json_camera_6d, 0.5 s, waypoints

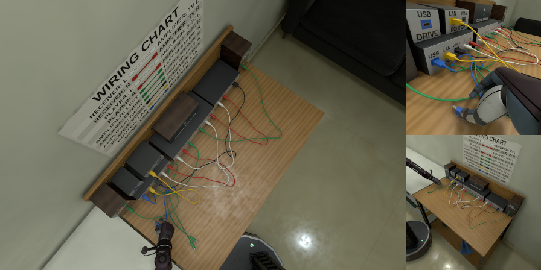R -197 401 1139, -46 -3 89, 46 -86 22, 12, tips 13 22 105, 13 56 106, 5 37 62, -8 34 55, -18 33 50. Base. Camera 1240, 0 -24 -97
{"arm": {"position": [-0.197, 0.401, 1.139], "rotation": [-0.754, -0.511, -0.412, 0.464, -0.859, 0.216], "gripper": 0.012, "thumb": [0.013, 0.022, 0.105], "index": [0.013, 0.056, 0.106], "middle": [0.005, 0.037, 0.062], "ring": [-0.008, 0.034, 0.055], "little": [-0.018, 0.033, 0.050]}, "base": [0.000, 0.000, 0.000]}

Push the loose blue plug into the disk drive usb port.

{"arm": {"position": [-0.196, 0.413, 1.134], "rotation": [-0.631, -0.494, -0.598, 0.470, -0.857, 0.212], "gripper": 0.013, "thumb": [0.013, 0.022, 0.105], "index": [0.013, 0.057, 0.106], "middle": [0.005, 0.036, 0.062], "ring": [-0.008, 0.035, 0.055], "little": [-0.018, 0.033, 0.050]}, "base": [0.000, 0.000, 0.001]}
